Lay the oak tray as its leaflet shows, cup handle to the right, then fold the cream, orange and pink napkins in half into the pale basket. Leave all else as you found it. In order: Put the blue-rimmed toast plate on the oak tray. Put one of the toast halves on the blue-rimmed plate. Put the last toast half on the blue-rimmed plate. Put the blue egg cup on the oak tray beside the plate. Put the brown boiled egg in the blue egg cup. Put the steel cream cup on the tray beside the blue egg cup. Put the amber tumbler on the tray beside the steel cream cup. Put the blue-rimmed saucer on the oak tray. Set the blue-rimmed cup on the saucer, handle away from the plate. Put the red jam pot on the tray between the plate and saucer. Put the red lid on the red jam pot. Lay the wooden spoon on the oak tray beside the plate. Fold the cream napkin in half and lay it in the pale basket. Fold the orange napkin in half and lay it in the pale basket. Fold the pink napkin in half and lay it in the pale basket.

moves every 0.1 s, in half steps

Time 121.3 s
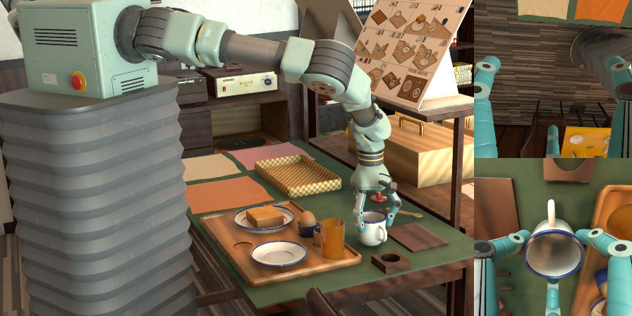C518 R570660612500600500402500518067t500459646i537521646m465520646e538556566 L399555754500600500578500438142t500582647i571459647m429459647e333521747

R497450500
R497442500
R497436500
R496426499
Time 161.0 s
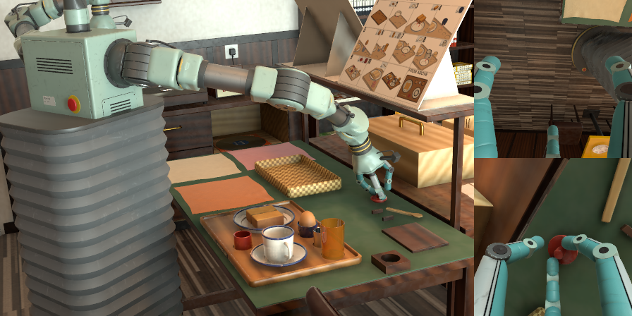C518 R592669684539591517417542464029t500477647i520511646m480511646e524580633 L383579808500600500578500437142t500582647i571459647m429459647e317544802

Rt500502499i498499499m502500499
Rt500506498i493497498m507497498
R497500497t500507497i491495496m509495496
hold
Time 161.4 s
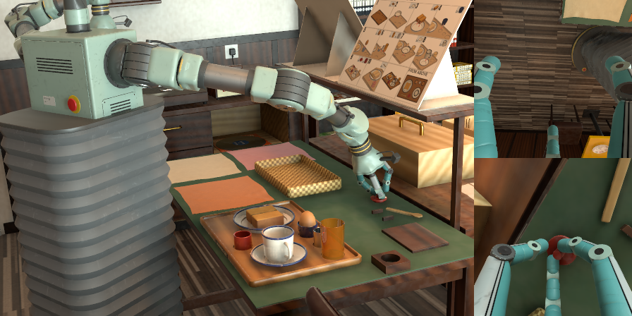C518 R592669684538591517417542464013t500486645i513507645m487507645e524580633 L383579808500600500578500437142t500582647i571459647m429459647e317544802

hold
hold
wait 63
R497492500
R497488500
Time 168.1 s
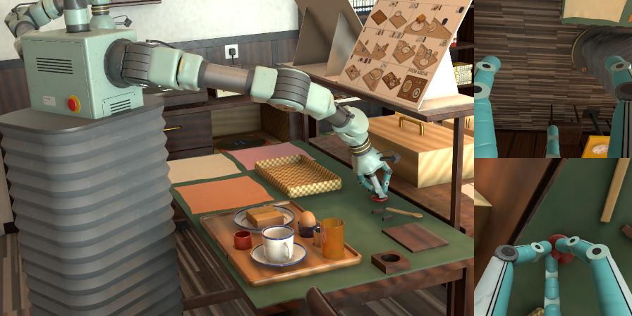C518 R592669684539591517417542464010t500489644i513505645m487505645e524580632 L383579808500600500578500437142t500582647i571459647m429459647e317544802

R496482499
R493480496
R487478493
R482478490
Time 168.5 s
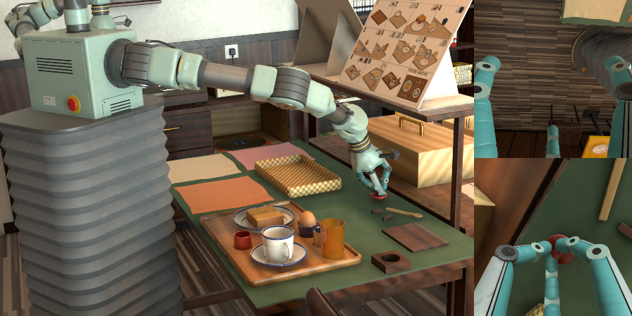C518 R591667684539591517417542464010t500489644i513505645m487505645e524579631 L383579808500600500578500437142t500582647i571459647m429459647e317544802

R476478490
R474480489
R476482490
R479484490
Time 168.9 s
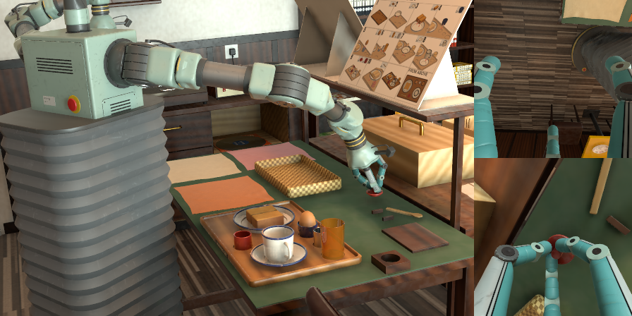C518 R588664682539591517417542464010t500489644i513505645m487505645e523576626 L383579808500600500578500437142t500582647i571459647m429459647e317544802

hold
R491492494
hold
hold
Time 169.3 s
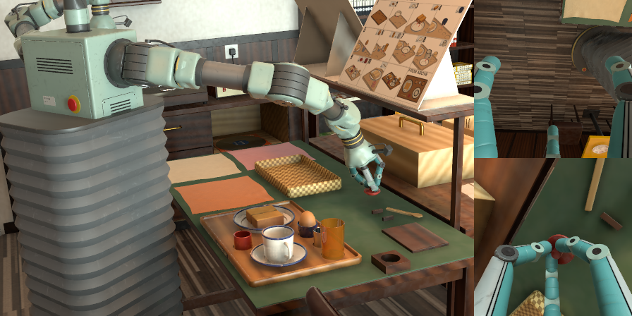C518 R586663681539591517417542464010t500489644i513505645m487505645e523575624 L383579808500600500578500437142t500582647i571459647m429459647e317544802

hold
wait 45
R491494497
R484490493500498500500
R476484487500496500500
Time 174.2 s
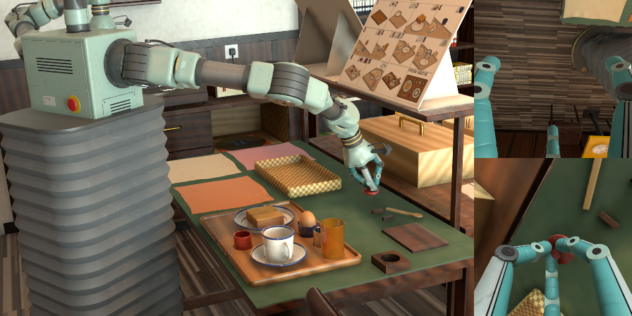C518 R585662681538591517417542464010t500489644i513505645m487505645e523575623 L383579808500600500578500437142t500582647i571459647m429459647e317544802

R467482485500494500500
R460478480499492501500
R453474476499492501500
R446470472497490503500
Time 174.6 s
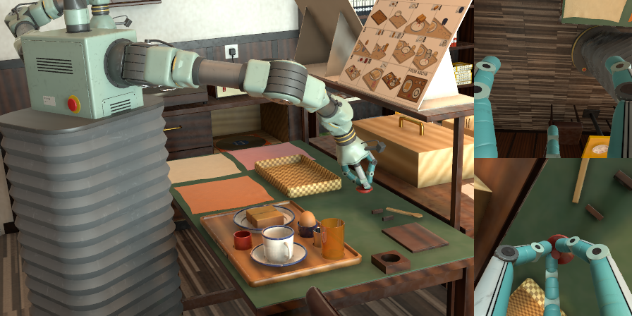C518 R579659678537591518418541460010t500489644i513505645m487505645e521573617 L383579808500600500578500437142t500582647i571459647m429459647e317544802

R438466469497490503500
R430466465497488503500
R425466459499488501500
R421470455499484501500
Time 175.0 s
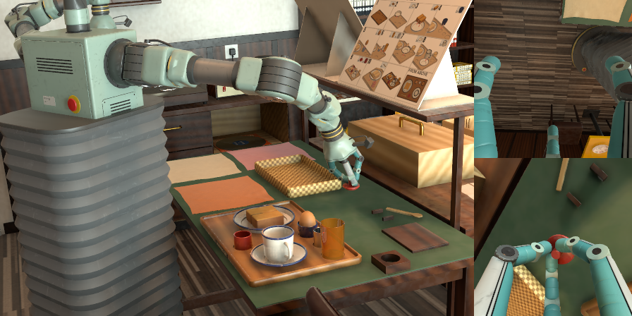C518 R568654672535592519420540455010t500489644i513505645m487505645e517569608 L383579808500600500578500437142t500582647i571459647m429459647e317544802

R420474452499482501500
R419480448499476501500
R419486445499472501500
R418490444499468501500e447480434
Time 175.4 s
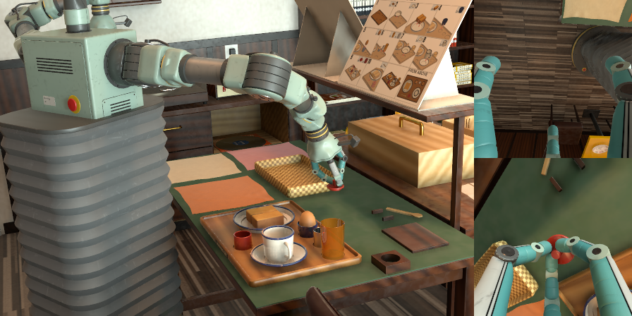C518 R556651664532592522427539444010t500489644i513505645m487505645e510565596 L383579808500600500578500437142t500582647i571459647m429459647e317544802

R418494444501470501500e446482435
R420496444501470501500e443482438
R420494444501472501500e442480442
R420494444500472500500e440480447
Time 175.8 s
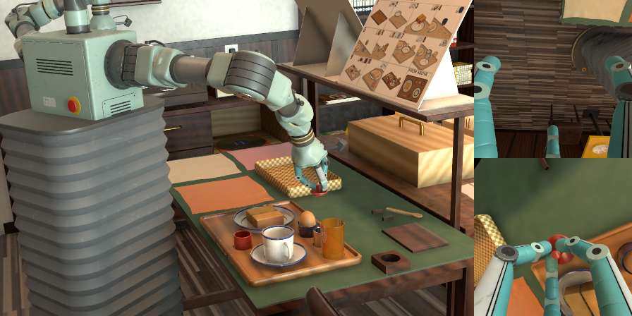C518 R543651655528592527437539433010t500489644i513505645m487505645e500562585 L383579808500600500578500437142t500582647i571459647m429459647e318544802

R419496443500472500500
R419496443500472500500
R419496443500472500500
R419496443500472500500
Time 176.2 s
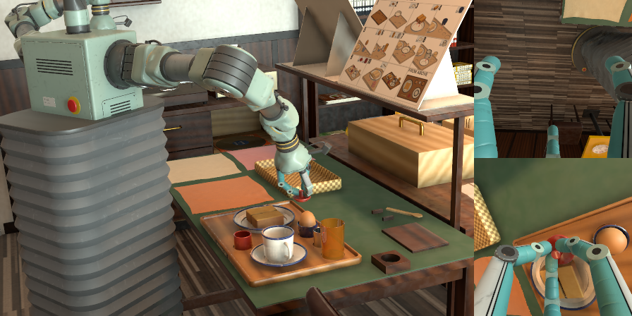C518 R532651647524592531447539425010t500489644i513505645m487505645e490557577 L383579808500600500578500437142t500582647i571459647m429459647e318544802

R420496444500472500500
R420496444500472500500
R420496444501472501500e446454475
R420496444501472501500e449454481
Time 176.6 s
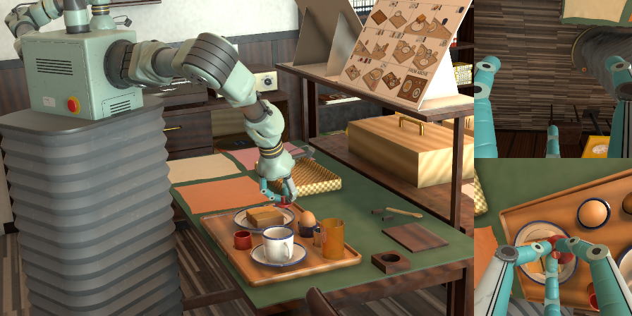C518 R518650637518592535461539417010t500489644i513505645m487505645e481550572 L383579808500600500578500437142t500582647i571459647m429459647e318544802

R422494445500474500500e455448486
R423496447500474500500e463448495
R429496450500474500500
R436498454500474500500
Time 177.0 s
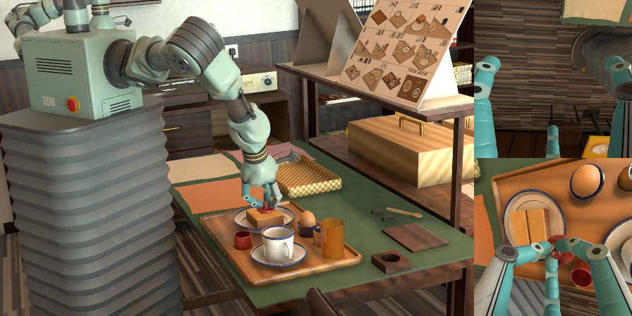C518 R506650628513592537473539412010t500489644i513505645m487505645e474542570 L383579808500600500578500437142t500582647i571459647m429459647e318544802

R443500458500476500500
R449502461500482500500
R452506464
R457510466
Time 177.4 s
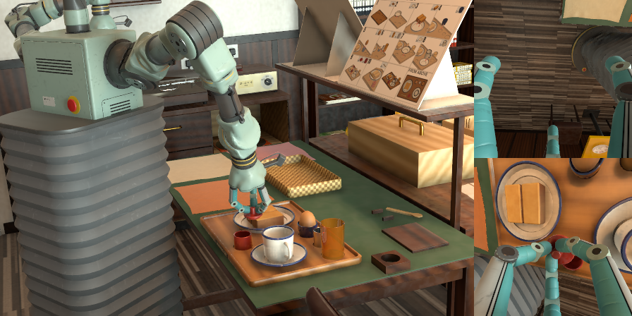C518 R498651622510592538482539410010t500489644i513505645m487505645e474535572 L383579808500600500578500437142t500582647i571459647m429459647e318544802

R462512471
R469514475
R474514478
R479512482
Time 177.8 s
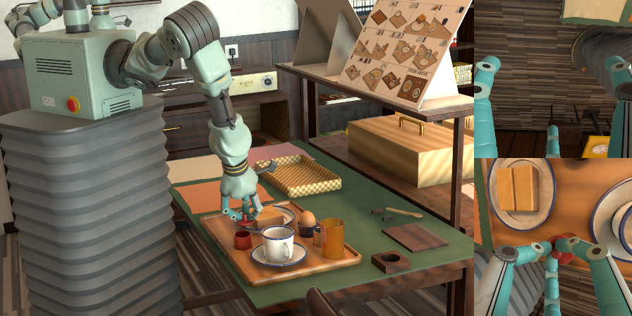C518 R493653618510592538482539410010t500489644i513505645m487505645e472535572 L383579808500600500578500437142t500582647i571459647m429459647e318544802

R483508486e511500506
R490504490e513496507
Re511496506
hold
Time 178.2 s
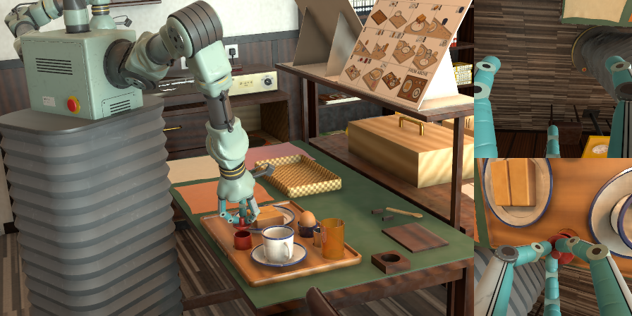C518 R492654617509592538482539410010t500489644i513505645m487505645e474534572 L383579808500600500578500437142t500582647i571459647m429459647e318544802

hold
hold
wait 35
R497500500e520498508
R497506500e535496518
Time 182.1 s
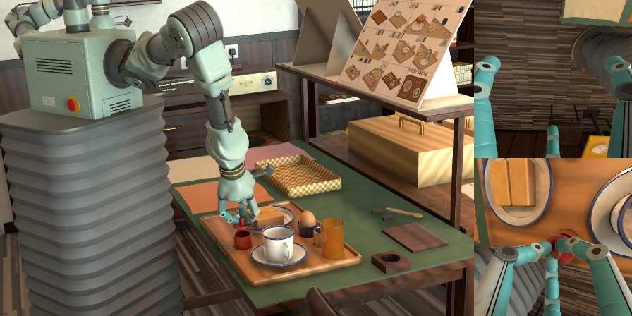C518 R492654617509592538482539410010t500489644i513505645m487505645e474534573 L383579808500600500578500437142t500582647i571459647m429459647e318544802

R497510497e543500522
R500512494e541502521
R500512494e534506517
R500512497
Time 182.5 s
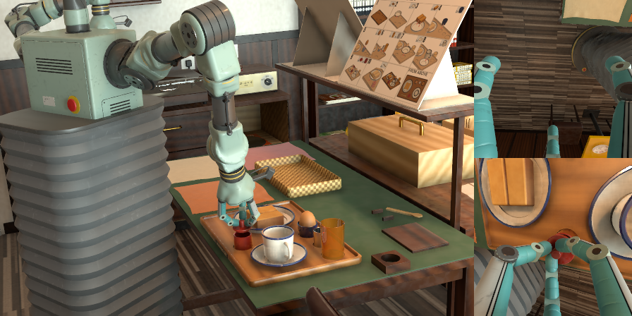C518 R492656616509592538482539410010t500489644i513505645m487505645e481535576 L383579808500600500578500437142t500582647i571459647m429459647e318544802

R499512499
R499512499
R499510499
R499508499
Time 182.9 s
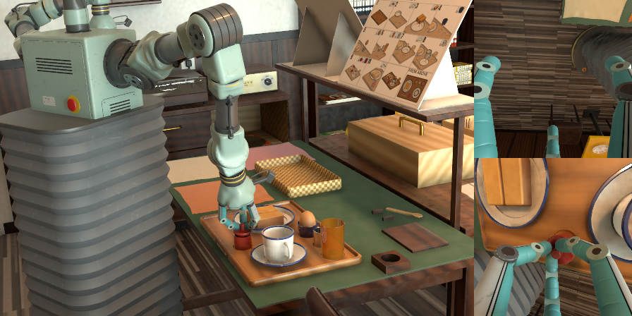C518 R492659616509592538482539410010t500489644i513505645m487505645e484536577 L383579808500600500578500437142t500582647i571459647m429459647e318544802

hold
hold
hold
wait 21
Rt500499500i496500498m504500498
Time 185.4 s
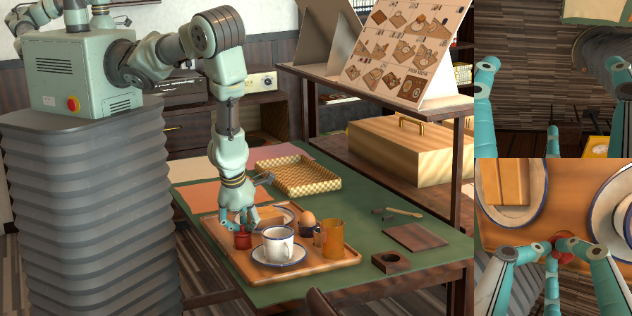C518 R492660616509592538482539410010t500489644i513505645m487505645e485537578 L383579808500600500578500437142t500582647i571459647m429459647e318544802

Rt500495502i500503500m500503500
Rt500491503i505505502m496505502
Rt500490503i506505502m495505502
Ri506504502m495504502
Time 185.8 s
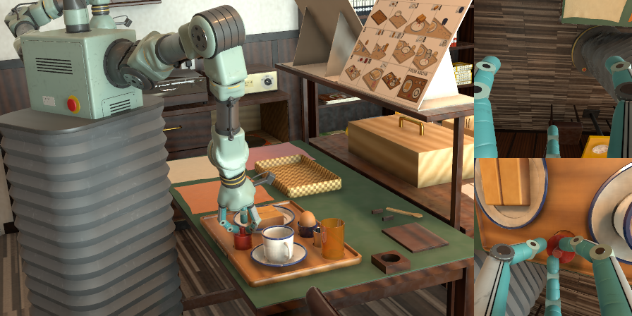C518 R492660616509592538482539410021t500482646i516509646m484509646e485537578 L383579808500600500578500437142t500582647i571459647m429459647e318544802

Ri503502501m497502501
Rt500499500i501501500
hold
R497496500
hold
R499496501
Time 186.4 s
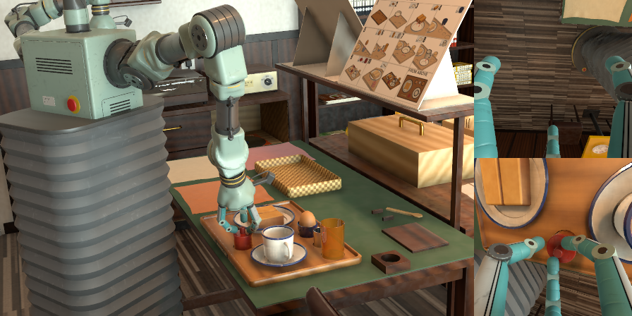C518 R492659616509592538482539410027t500478647i519511647m481511647e485537578 L383579808500600500578500437142t500582647i571459647m429459647e318544802

R499496501
R499496501
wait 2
R499496499
R500488497
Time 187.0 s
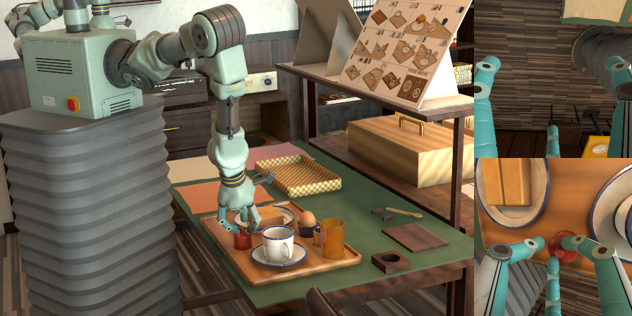C518 R492659617509592538482539410027t500478647i519511647m481511647e485537578 L383579808500600500578500437142t500582647i571459647m429459647e318544802

R500478497
R500466494e469470492
R500456494e472458500
R507446499499502501500e490446518
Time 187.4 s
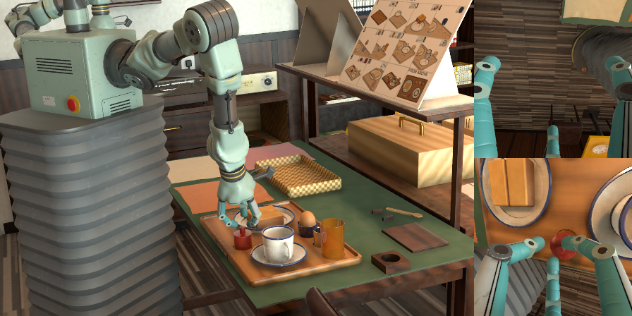C518 R492655616510592538482539410027t500478647i519511647m481511647e481533577 L383579808500600500578500437142t500582647i571459647m429459647e318544802

R513444507497502503500e504442530
R521454521492508506500e483464506
R534466528484512507500e462494482
R548476539475520509500e469522472
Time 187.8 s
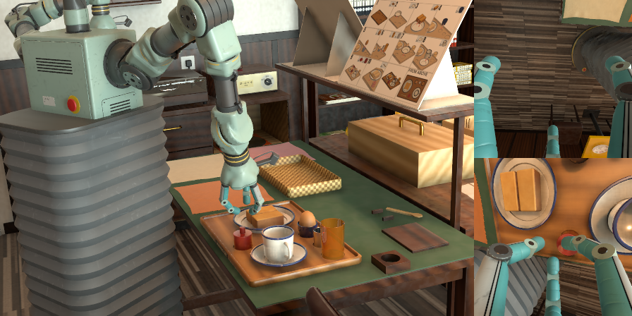C518 R495648619508594534478535409027t500478647i519511647m481511647e479526579 L383579808500600500578500437142t500582647i571459647m429459647e318544802

R561476546470524510500e504532487
R570476555468526513500e544536510
R577478559468526513500
R581482563466526514500
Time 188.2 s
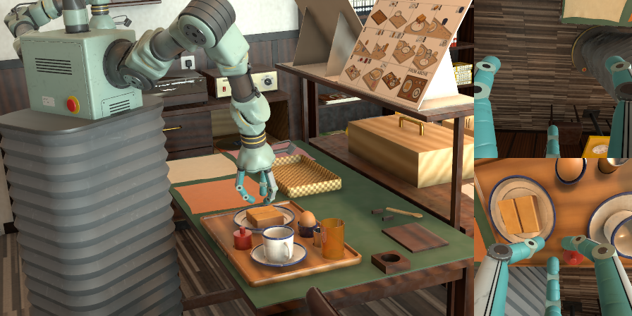C518 R505644627505598517464518408027t500478647i519511647m481511647e482531578 L383579807500600500578500437142t500582647i571459647m429459647e318544802

R584484566466526512500
R585486565472528503500
R587490563482528490500
R588494559489528480500
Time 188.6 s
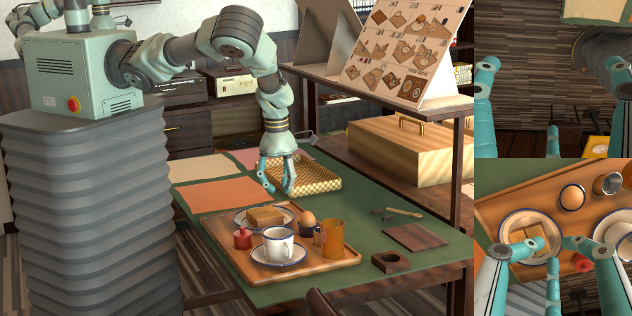C518 R518643636502600501452502412027t500478647i519511647m481511647e496540585 L384579808500600500578500437142t500582647i571459647m429459647e318544802

R592498557493526473500
R594500556493524473500
R594502556494522472500
R589504552494520475500
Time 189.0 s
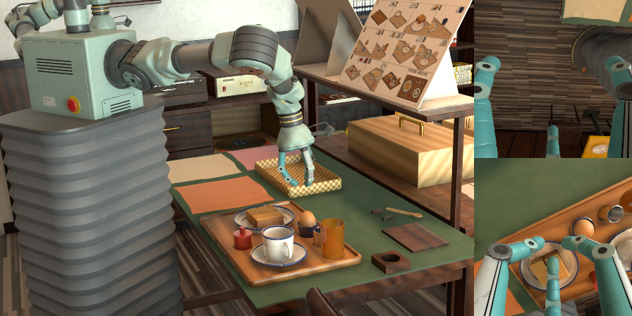C518 R535643646517598495439506421027t500478647i519511647m481511647e504551591 L383579808500600500578500437142t500582647i571459647m429459647e317544802

R584504549496520476500
R575502543496518479500
R565502539497516480500
R557500534496514482500
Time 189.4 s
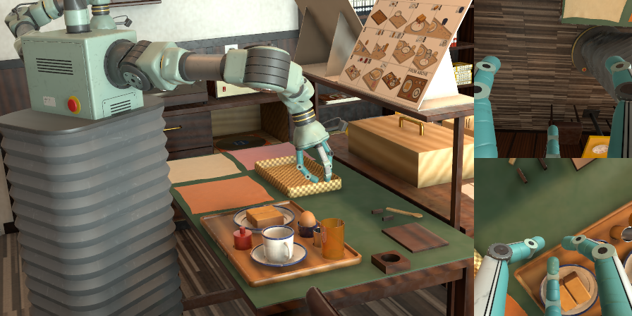C518 R548644654527596490433512427027t500478647i519511647m481511647e510562597 L383579808500600500578500437142t500582647i571459647m429459647e317544802

R548500528496512484500
R538500524497510489500
R528500517499508490500
R517500511
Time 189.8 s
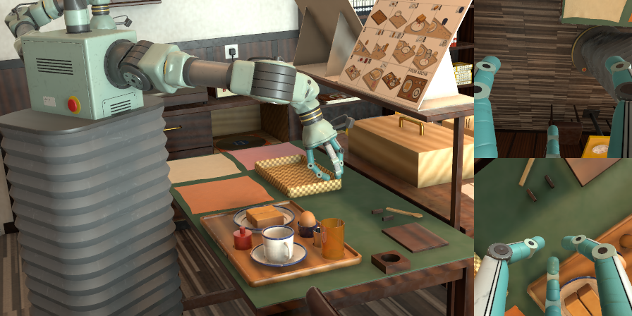C518 R555644658533593487429516431027t500478647i519511647m481511647e513569602 L383579808500600500578500437142t500582647i571459647m429459647e317544802

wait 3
R499496499
hold
Rt500499500i501501500m499501500
Rt500488503i510506503m490506503
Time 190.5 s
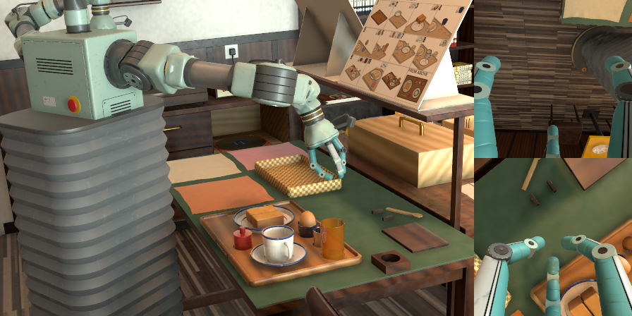C518 R557644659535593486429517432027t500478647i519511647m481511647e514571603 L383579808500600500578500437142t500582647i571459647m429459647e317544802

Rt500468506i528516506m472516505
Rt500450502i543525502m456525502
Rt500453497i543525497m457525497
Rt500469494
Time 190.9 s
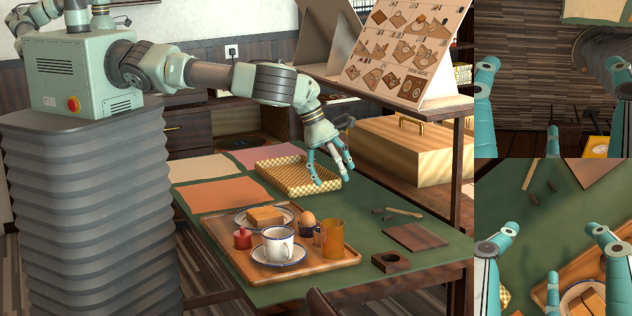C518 R557644659535593486429517432116t500432651i556533651m443533651e514571603 L383579808500600500578500437142t500582647i571459647m429459647e317544802

Rt500485495m486508495
Rt500494498
hold
Rt500500501
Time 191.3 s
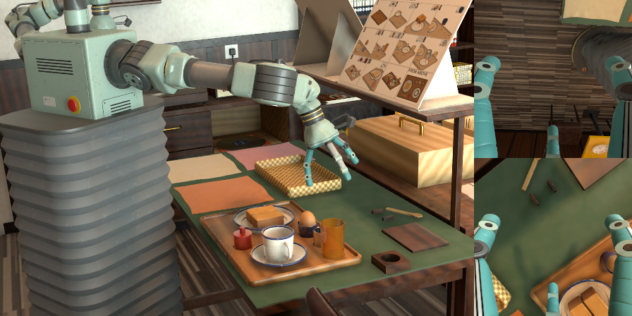C518 R557644659535593486429517432142t500417646i570541647m430541647e514570603 L383579808500600500578500437142t500582647i571459647m429459647e317544802

Rt500501500
R499498499t500508500i495497500m505497500
R504500499499500499500t500512500i490494500m510494500
R510502499t500512500m510494500
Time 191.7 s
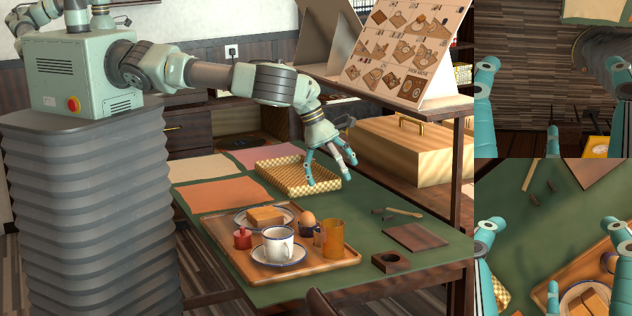C518 R557644659535593486429517432130t500427647i563537647m437537647e514571603 L383579808500600500578500437142t500582647i571459647m429459647e317544802

R517504500499500496500t500509500i491495500m509495500
R521504498500502494500t500506500i491495500m510495500
R525504497499502493500t500505500i491495500m510494500
R528506497499502493500t500505500i491495500m510494500
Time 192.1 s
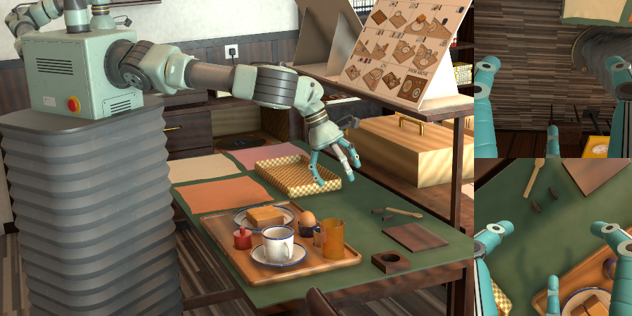C518 R561645659537592485429518432108t500435647i553531647m448530647e514572604 L383579808500600500578500437142t500582647i571459647m429459647e317544802

R531508500499502493500t500506500i491495500m510494500
R534508500497502492500t500507500i491495500m510494500
R538508498499502490500t500508500i491495500m510494500
R540510497497502489500t500508500i491494499m510494496
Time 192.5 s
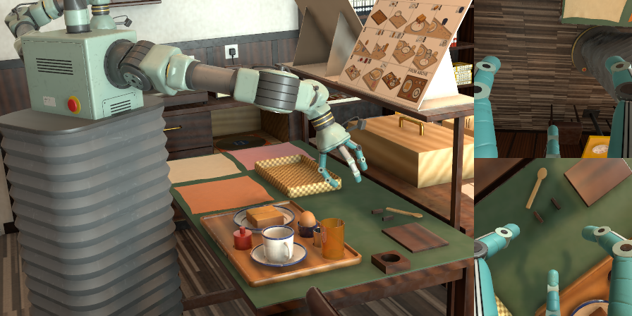C518 R567647659541590484429521433086t500444647i543525647m459524647e515575606 L383579808500600500578500437142t500582647i571459647m429459647e317544802

R544512498497502489500t500509500i490494495m510494492
R544512498497502489500t500508500i490494491m510494488
R547512498497502489500t500508499i492495490m504498494
R547512498497502489500t500511493i496498494m503498495
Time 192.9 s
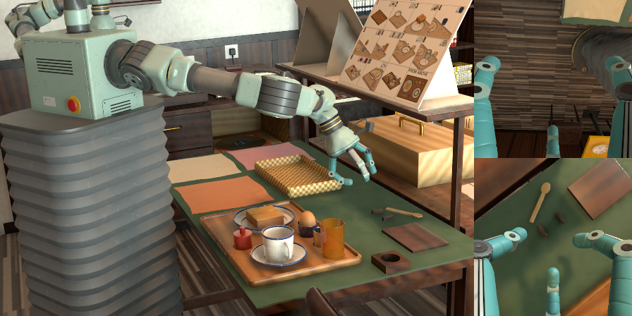C518 R574649659546587482429523433063t500452647i532518639m470517637e516578608 L383579808500600500578500437142t500582647i571459647m429459647e317544802

R544510498497502489500t500512490i497498495
R542510500499502490500t500510491i498499497
R541510498499502490500t500505494e509516525
R540510500499502490500e510514527
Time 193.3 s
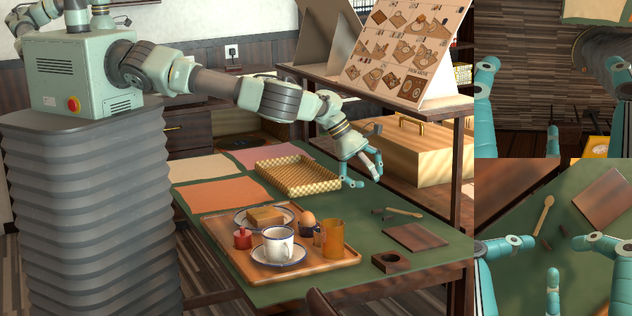C518 R582652659550584480430526434051t500466636i529516634m471516635e517582612 L383579808500600500578500437142t500582647i571459647m429459647e317544802

R538508498497502489500t500501500i498499499m502499499e511510528
R538510498497502489500t500497503i500501500m500500499e513506530
R535512498499502490500t500501499e513506530
R533510498499502493500m499501500e510506527
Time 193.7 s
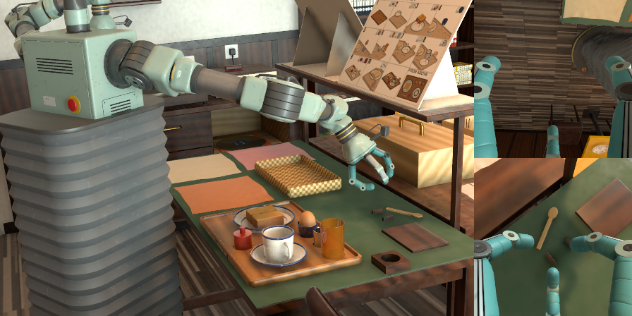C518 R588653659555581478430529434051t500465637i528517634m471516634e518583616 L383579808500600500578500437142t500582647i571459647m429459647e317544802

R530510498i501500500e509510525
R528512500
R527512498
R525512500
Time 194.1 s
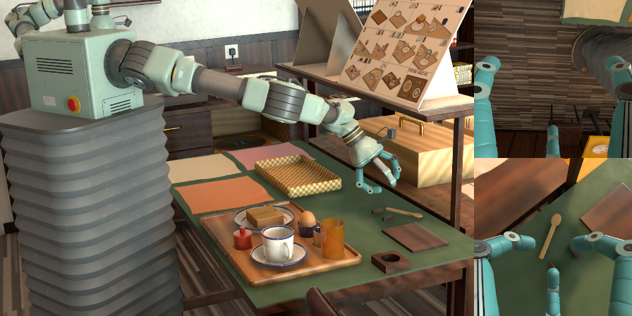C518 R593656658555580478431530435051t500467635i529517634m471517634e519584619 L383579808500600500578500437142t500582647i571459647m429459647e317544802

R523510500
R523510500
R521510498
R518510498
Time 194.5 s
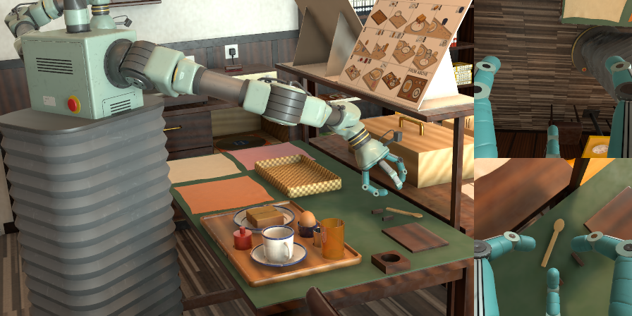C518 R597658659555580478431530435051t500467635i529517634m471517634e520586622 L383579808500600500578500437142t500582647i571459647m429459647e317544802

R517510500
R516508498
R514508500
R511506500
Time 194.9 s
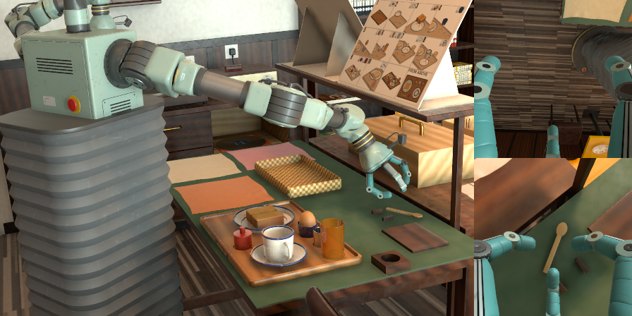C518 R600660659555580478431530435051t500467635i529517634m471517634e520588624 L383579808500600500578500437142t500582647i571459647m429459647e317544802

R511506500
R510504499
R508504500
R506502500
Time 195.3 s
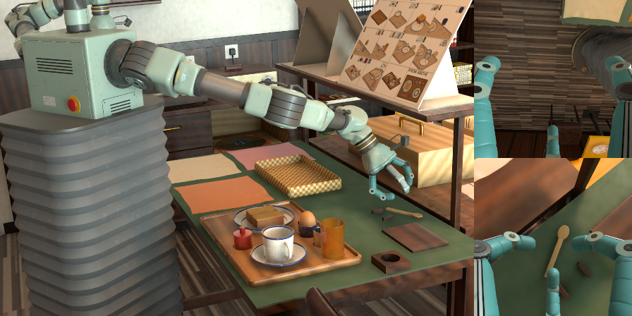C518 R602661659555580478431530435051t500467635i529517634m471517634e520589626 L383579808500600500578500437142t500582647i571459647m429459647e317544802

hold
hold
hold
R500496497501502499500i501501502m498501502
R501496496503504497500t500495507i509505512m491505512
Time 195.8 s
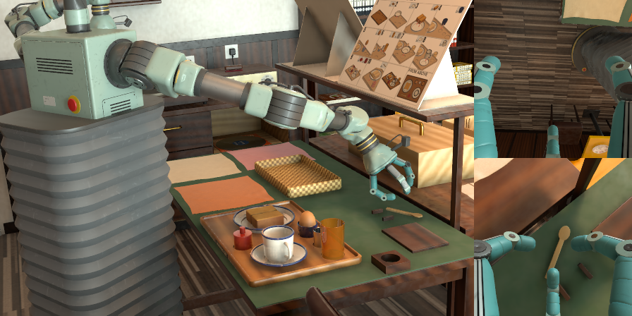C518 R602661659556580478430530435052t500466635i530517635m470517635e520590627 L383579808500600500578500437142t500582647i571459647m429459647e317544802

R501496493504506496500t500481512i516509512m484509512
R501496493507506496500i515508509m486508509
R500496492507508496500t500486505
R500496492507510496500t500495501
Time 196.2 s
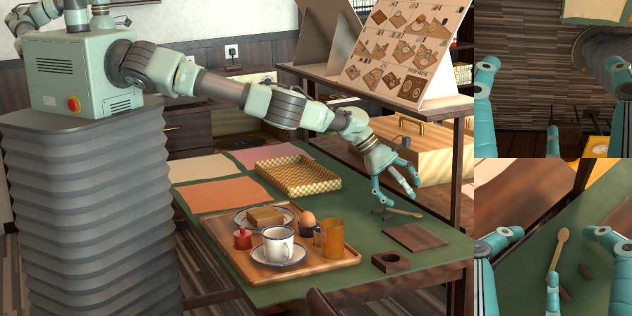C518 R603661658557580478429534439088t500448647i545526646m455526646e520590626 L383579808500600500578500437142t500582647i571459647m429459647e317544802

R500496492508510494500
R501496490510510496500
R501496490510510496500
R501496490510510496500
